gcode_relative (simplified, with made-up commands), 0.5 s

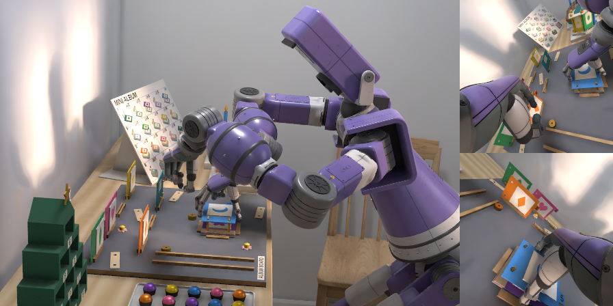R 451 72 62, 3 -12 -99, 100 0 3, 88, tips 14 -6 125, 24 96 126, 6 97 126, -10 43 56. L 534 252 182, 0 1 -100, -58 81 1, 6, tips 17 -31 106, 18 -62 108, 6 -44 74, -10 -40 66. Base. Camera 365 1854 763, 4 -96 -28, -100 -5 6

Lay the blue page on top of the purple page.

T1 G91 G1 X-0.6 Y-0.7 Z-21.1 A1.4 B0.0 C0.0 S72.4
T2 G91 G1 X0.0 Y0.0 Z0.0 A0.0 B0.0 C0.0 S6.7
